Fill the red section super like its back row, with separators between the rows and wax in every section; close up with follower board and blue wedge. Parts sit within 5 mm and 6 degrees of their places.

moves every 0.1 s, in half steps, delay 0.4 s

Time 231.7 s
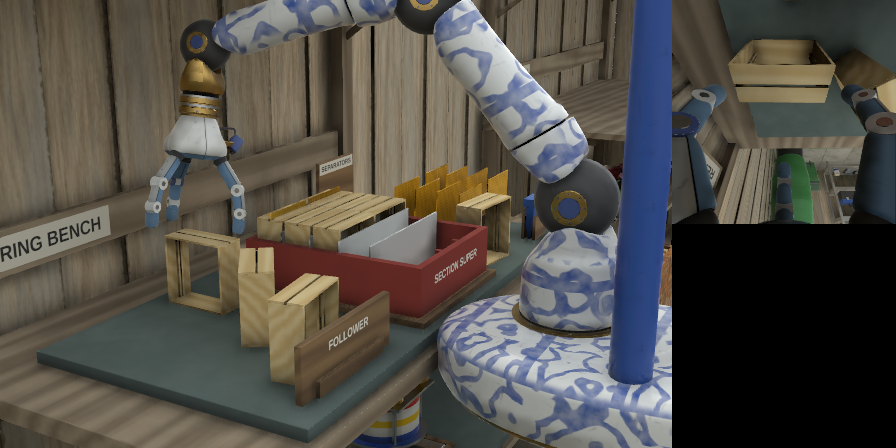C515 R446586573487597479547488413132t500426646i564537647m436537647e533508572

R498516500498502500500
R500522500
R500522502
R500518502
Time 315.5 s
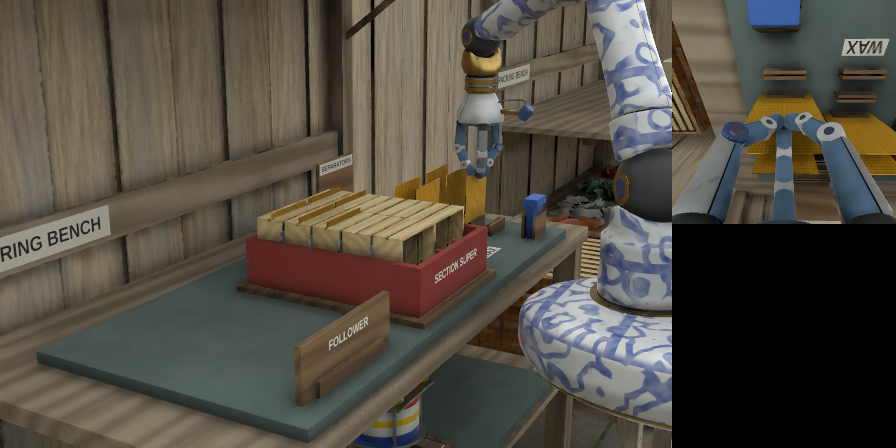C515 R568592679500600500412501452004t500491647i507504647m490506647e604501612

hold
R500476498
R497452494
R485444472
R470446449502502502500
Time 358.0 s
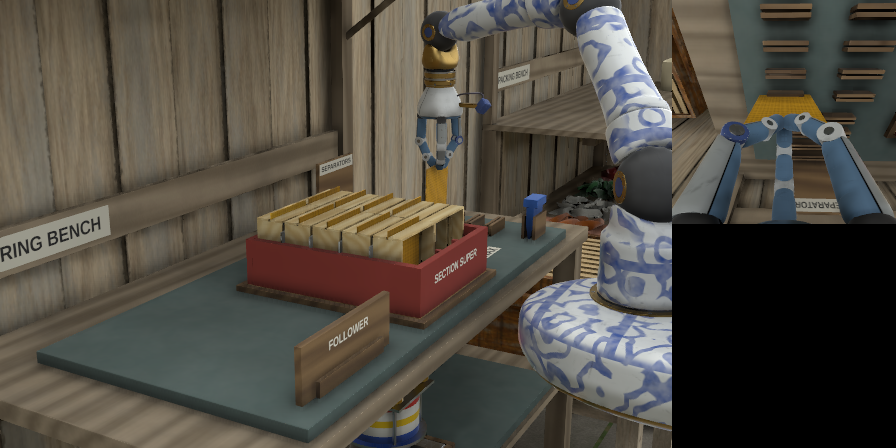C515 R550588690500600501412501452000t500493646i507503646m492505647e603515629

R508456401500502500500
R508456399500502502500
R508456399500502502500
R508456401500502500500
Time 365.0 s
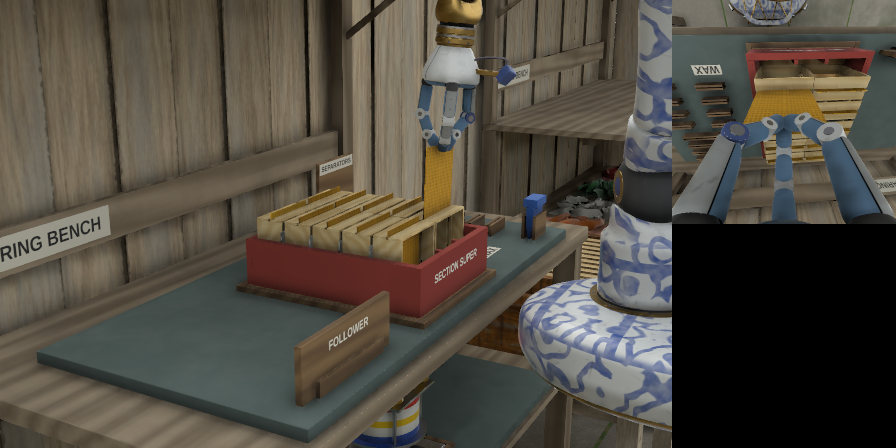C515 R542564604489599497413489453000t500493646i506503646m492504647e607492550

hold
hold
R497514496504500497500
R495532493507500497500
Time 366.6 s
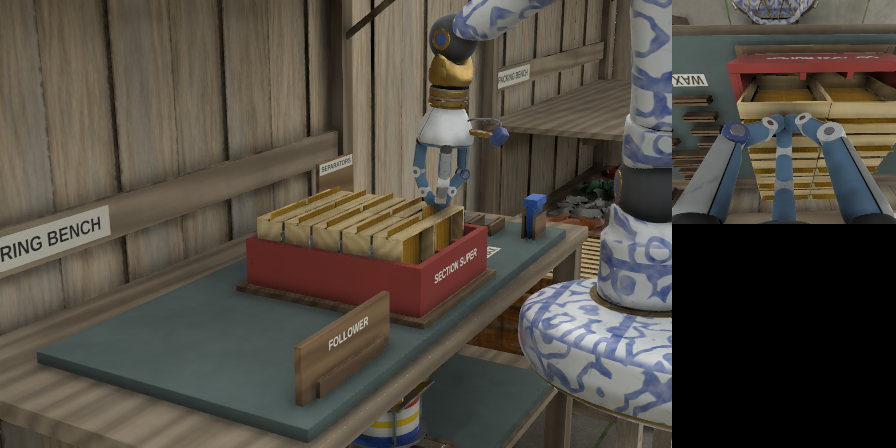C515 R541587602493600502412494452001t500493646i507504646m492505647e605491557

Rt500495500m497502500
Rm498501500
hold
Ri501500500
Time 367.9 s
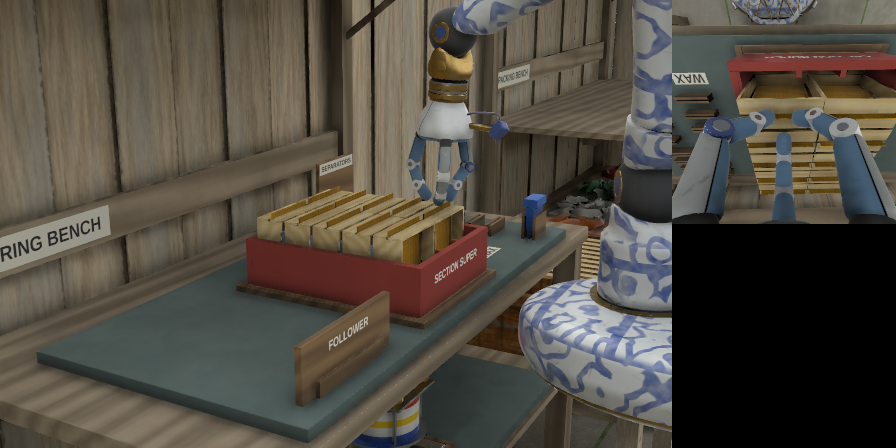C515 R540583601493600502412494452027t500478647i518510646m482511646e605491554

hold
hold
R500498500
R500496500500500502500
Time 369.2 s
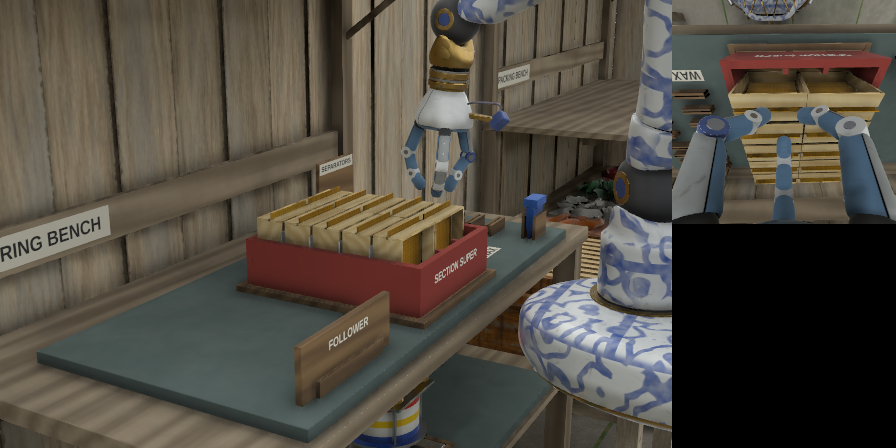C515 R539579597490599502412492452034t500475647i521513646m478512647e610491554

R500504502498500498500e508498533
R500508502e504498532
R498512500499500496500e499498529
R498512500501500496500e496498523
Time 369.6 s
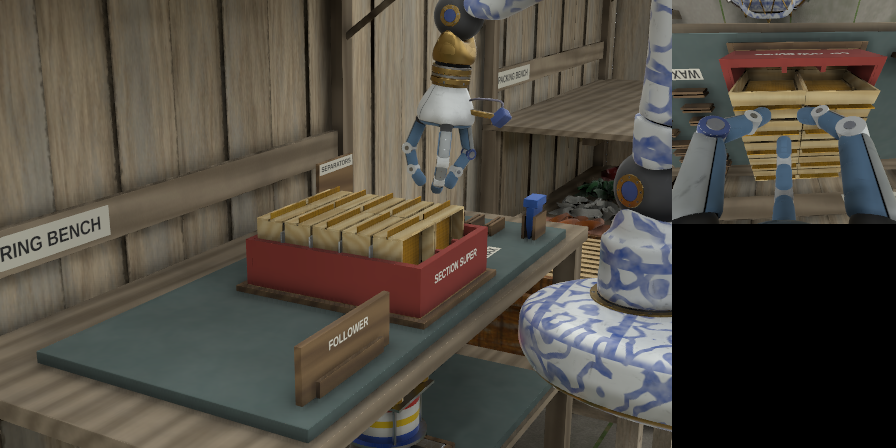C515 R539578597488599502413490452034t500475647i521513646m478512647e615490560

R498512500501500496500e495500519
R498510500e495500515
R498508500502500498500e496500511
R500506502502500498500
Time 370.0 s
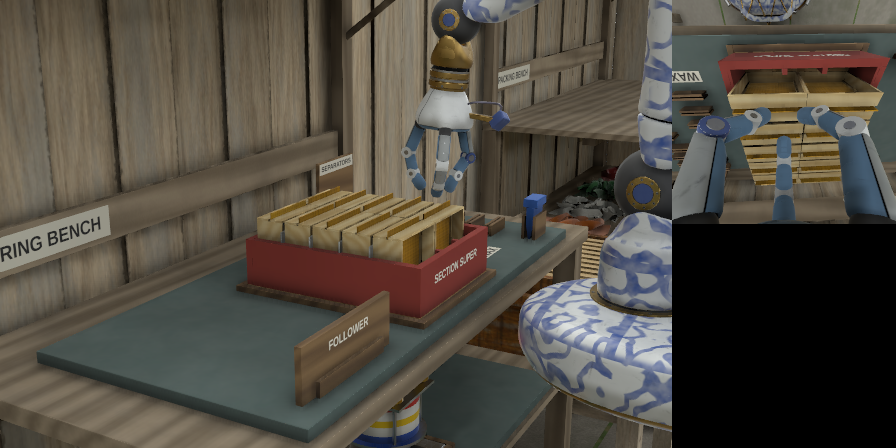C515 R539579598490600501412492453034t500475647i521513646m478512647e616490566

hold
hold
hold
R489500472
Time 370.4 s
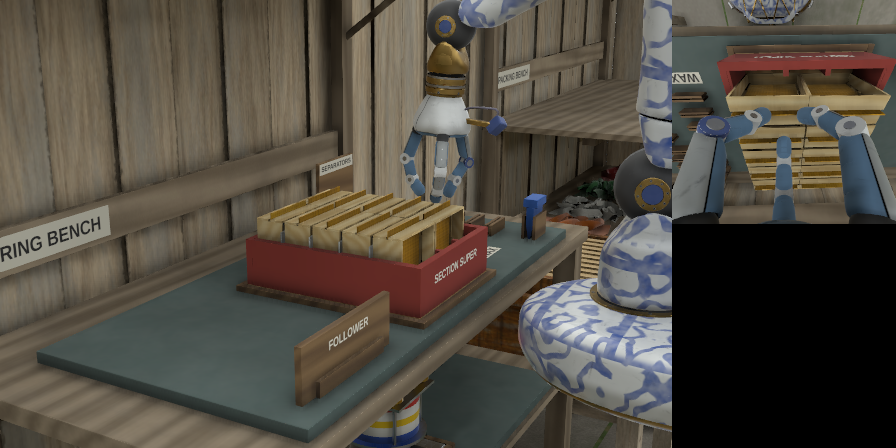C515 R539582598492600502412494453034t500475647i521513646m478513647e615489570

R475500442500500498500
R464500415
R458500404500500498500
R454500395498498498500
R454500393498498498500
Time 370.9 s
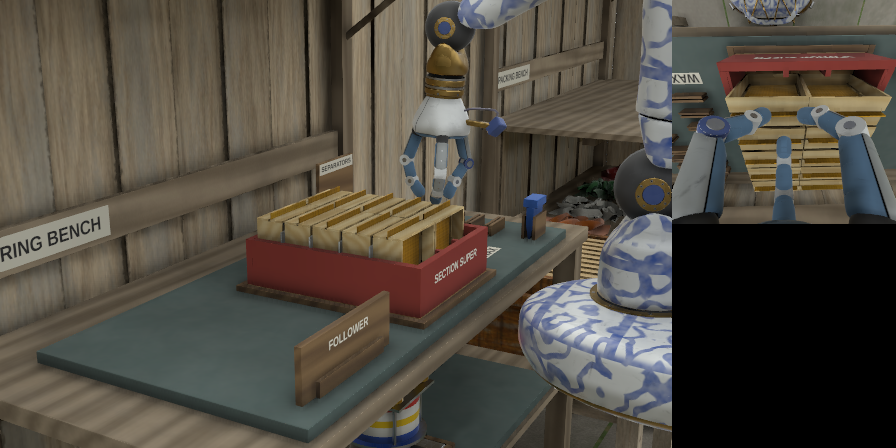C515 R538582596493600502412494453034t500475647i521513646m478513647e614490570

R454500393498500498500
R454500393498500498500
R454502393497500496500
R454502395
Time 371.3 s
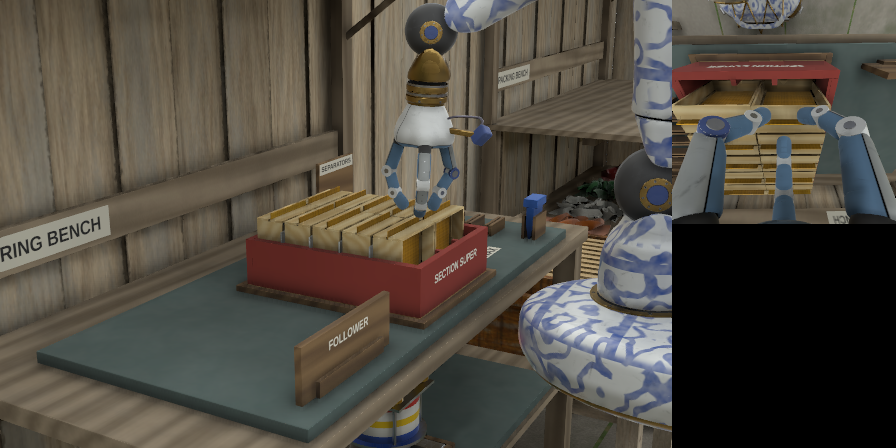C515 R530582577495600502412496452034t500475647i521513646m478513647e609490570

R454500393498498498500
R454500393498498498500
R454504393
R456510396498500498500
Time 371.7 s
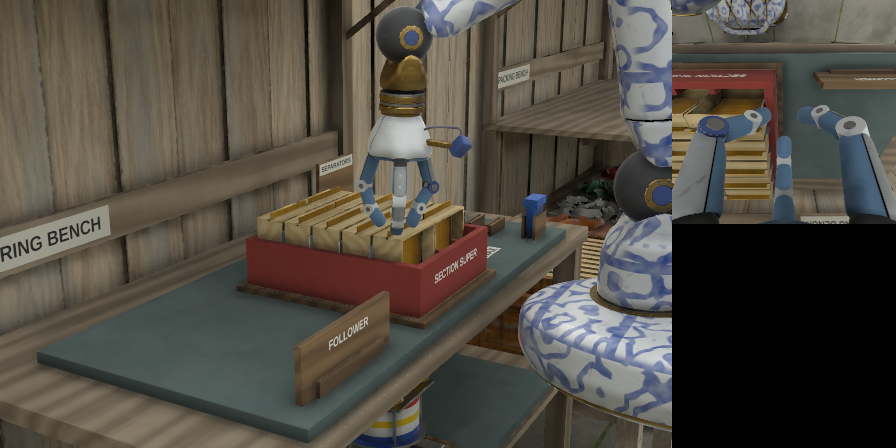C515 R521582554497600502412498452034t500475647i521513646m478513647e597491569

R464530417
R475552440
R483564463
R490560479
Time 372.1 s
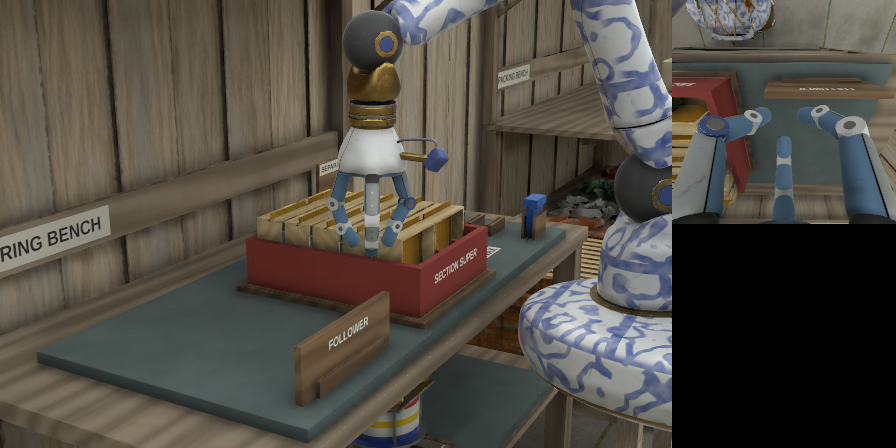C515 R511582532499600501413500452034t500475647i521513646m478513647e582496565

R497538493
hold
hold
hold
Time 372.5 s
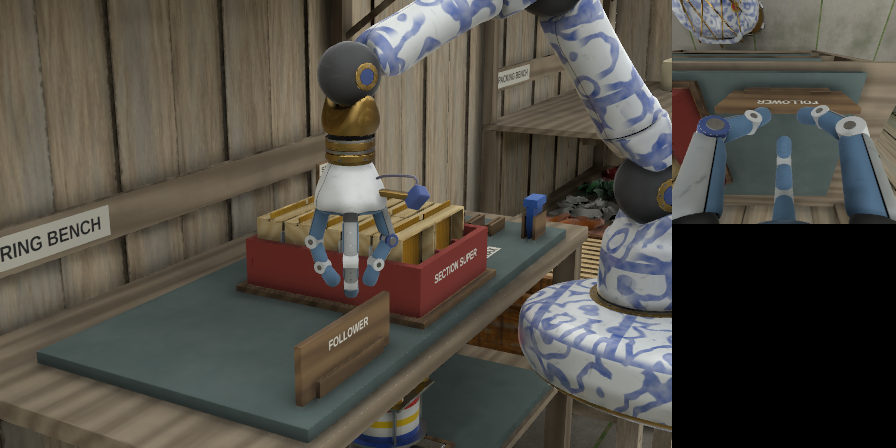C515 R506592518501600501413501452034t500475647i521513646m478513647e570503559

R501508504
R503518506
R503524504
R500522502t500503500i498499500m502499500
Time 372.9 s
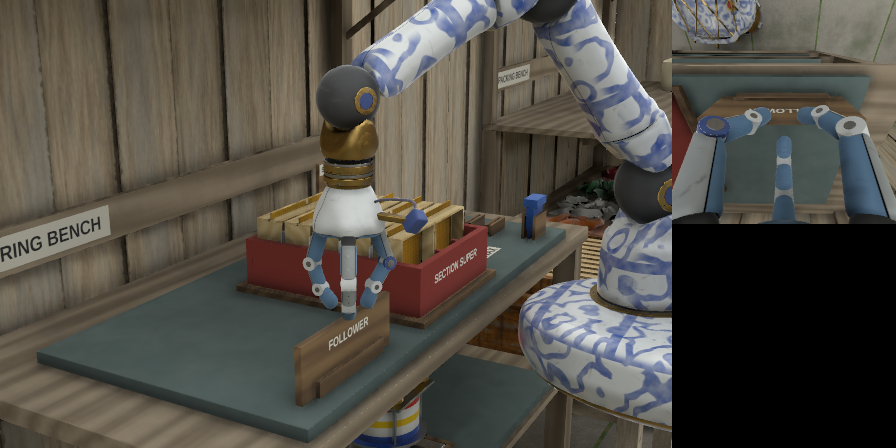C515 R505597517500600500412500452034t500475647i521513646m478513647e568504558

R500516500t500505500i496498500m504498500
R500510500t500505500i496498500m504498500
R502506500t500505500i496498500m504498500
Rt500505500i496497500m504497500
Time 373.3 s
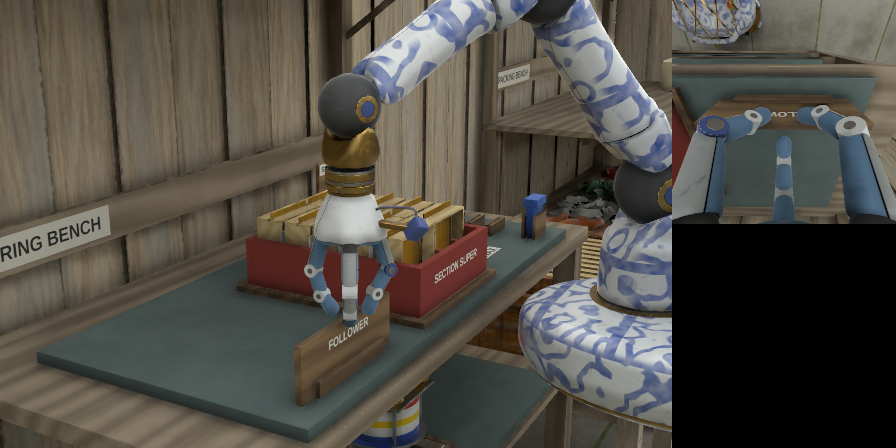C515 R506600517500600500412500452034t500475647i521513646m478513647e568504558

R500500502t500505500i496497500m504497500
Rt500505500i496497500m504497500
Rt500505500i496498500m505497500
Rt500505500i496498500m501500500
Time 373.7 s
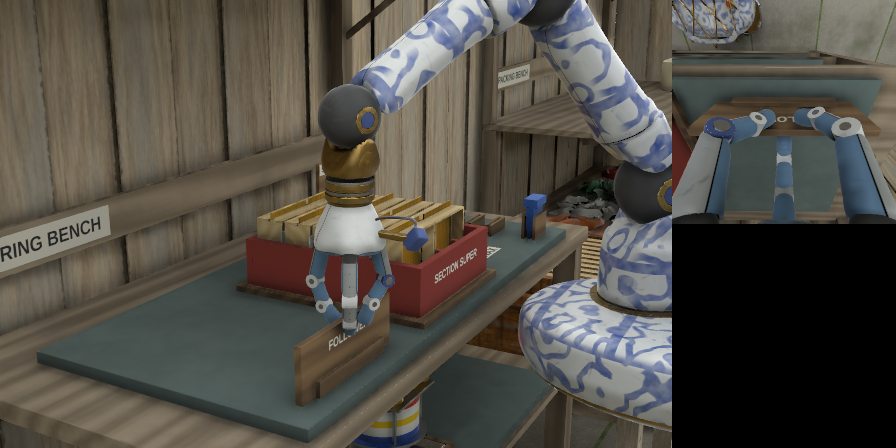C515 R506602517500600500412500452024t500481647i518510646m482510647e567505558

Rt500506500i495498500m500500499
Rt500500499i495497500
Rt500499499i495497500
Ri495497499
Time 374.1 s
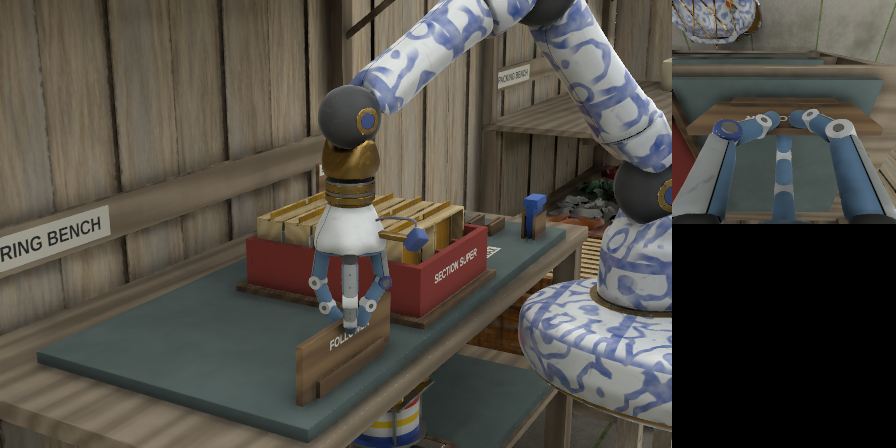C515 R506602518500600500412500452014t500486647i513507647m486508647e567505558

Rt500502500i498499499m502498499
Rt500506497i493497495m508496496
Rt500510495i488494492m514493493
Rt500511494i486493491m516491491
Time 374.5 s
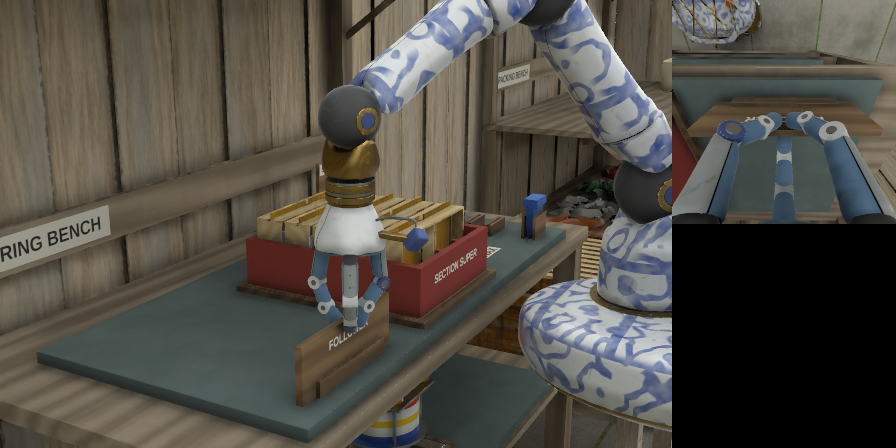C515 R506602517500600500412500452011t500488647i509505647m484509647e567505558

R500494500
R500474500
R505450503
R515432517500502502500
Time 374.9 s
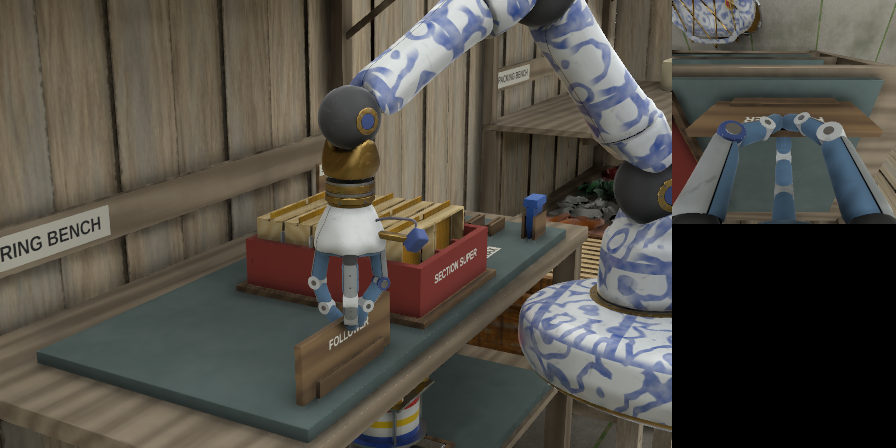C515 R506603517500600500412500452006t500491645i506502645m485508647e567505558

R529422535502504502500
R540416550505506503500
R547420558505506503500
R552444574
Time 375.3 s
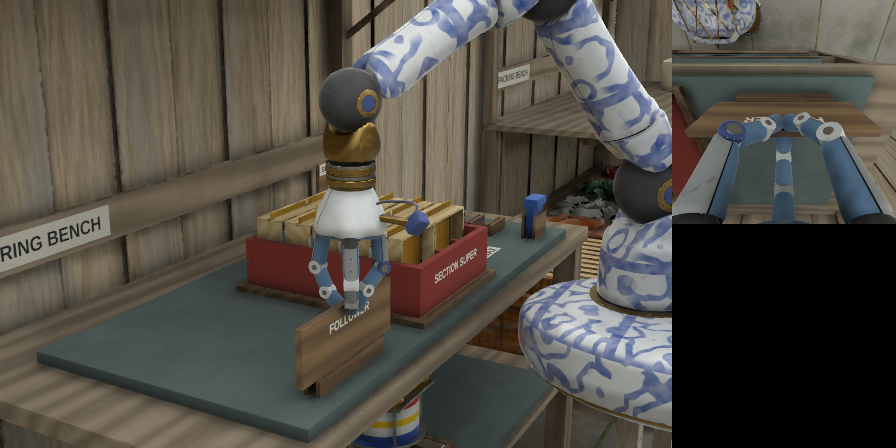C515 R506598518500600500412500452005t500492645i506502645m485508646e569504559

R559468587
R558488595
R561496597
R561500598
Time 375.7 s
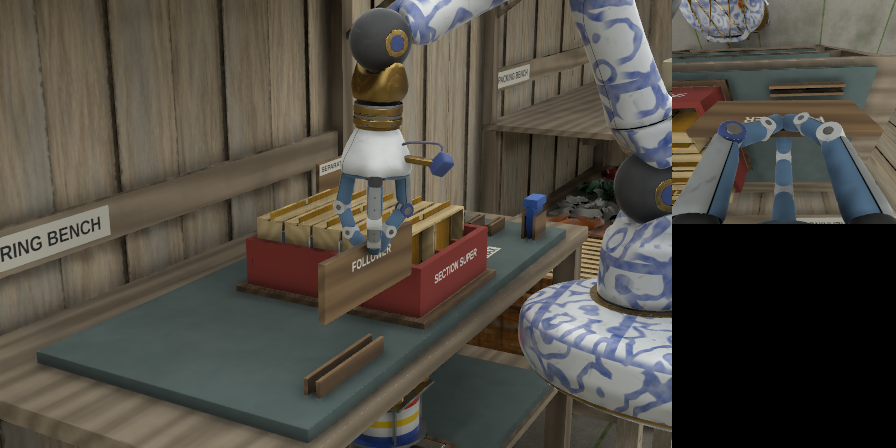C515 R514580529497600502411498455005t500492645i506502645m485508646e583496563

R561500597
R561500597
R559500597
R557500597
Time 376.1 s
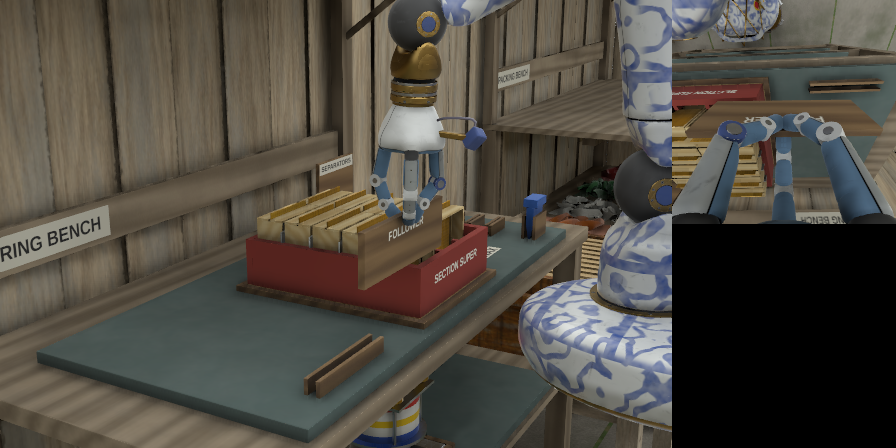C515 R527577548497600502411498455005t500492645i506502645m485508646e602491567

R552502592
R532506573
R512508553500500500500
R502508532
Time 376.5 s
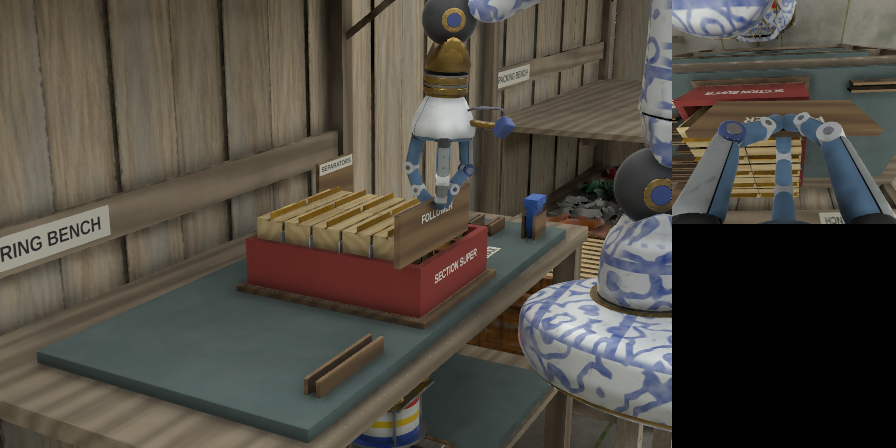C515 R539577568496600502411498455005t500492645i506502645m485508646e617490568

R501504518500500500500
hold
hold
hold
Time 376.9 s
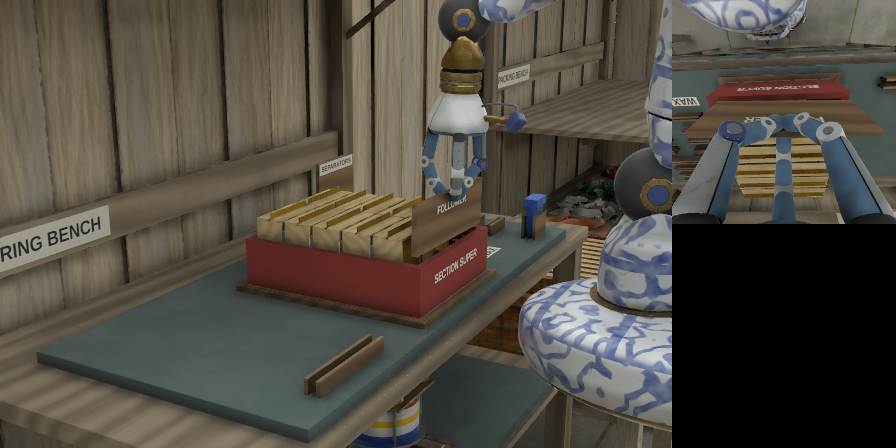C515 R544578581496600502411497455005t500492645i506502645m485508646e623490567

R500500500
R496502503
R493504505500498500500
R491504506498498500500
R491504506498498500500
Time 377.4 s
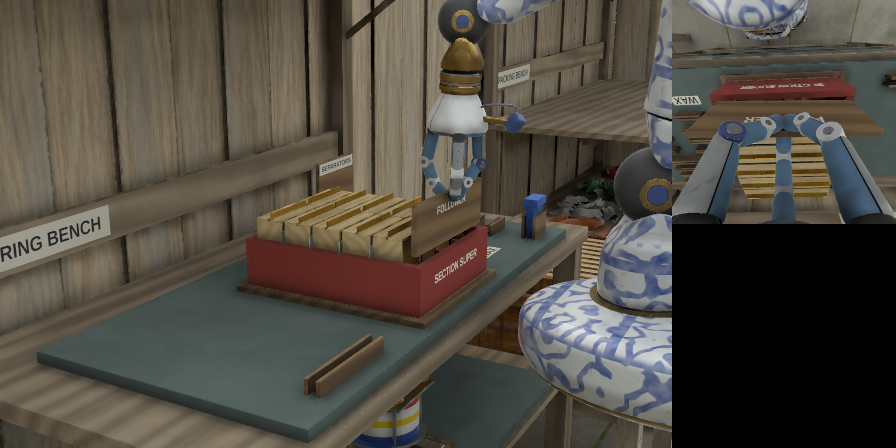C515 R544579583496600501411497455005t500492645i506502645m485508646e622490567

R491504506
R491504506500498500500
R493506503
R496508503
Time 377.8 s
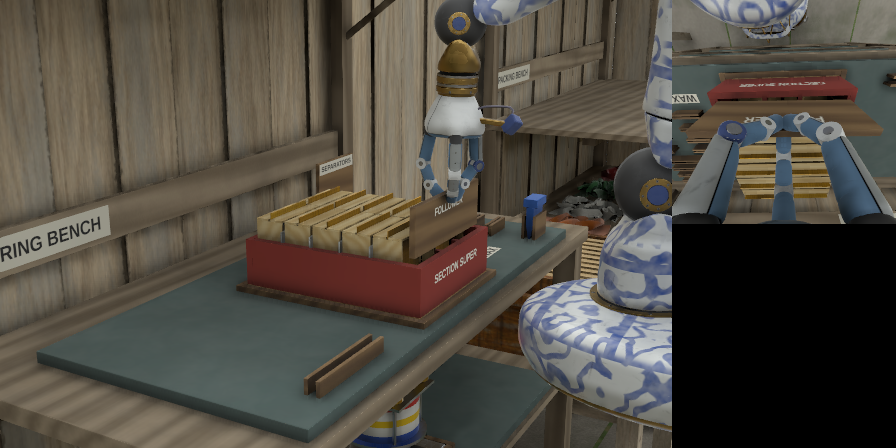C515 R543580584496600501411497454005t500492645i506502645m485508646e621490568

R503506504
R505504507
R505504507
R503508504
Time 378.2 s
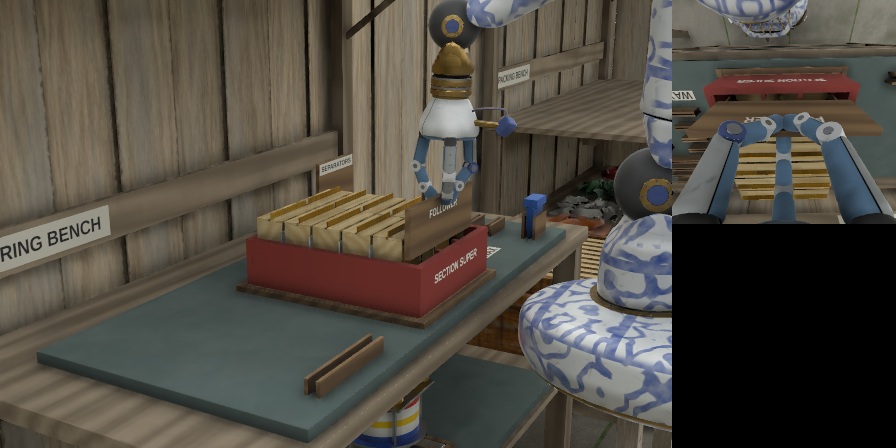C515 R541581585496600500412497453005t500492645i506502645m485508646e618490569

R500510500
R498510498
R497510496502500500500
R501510494504500501500
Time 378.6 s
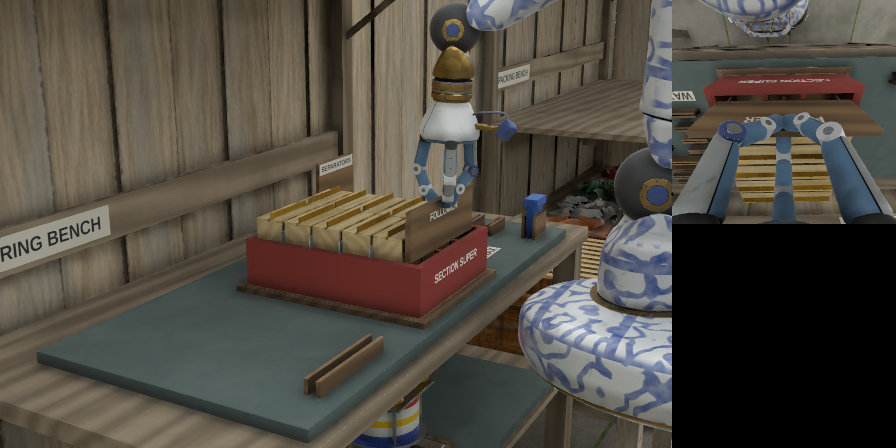C515 R542582586496600500412497453005t500492645i506502645m485508646e618490569

R505508493505500505500
R507508495505500505500
R505508495505498507500
R503508495503500507500
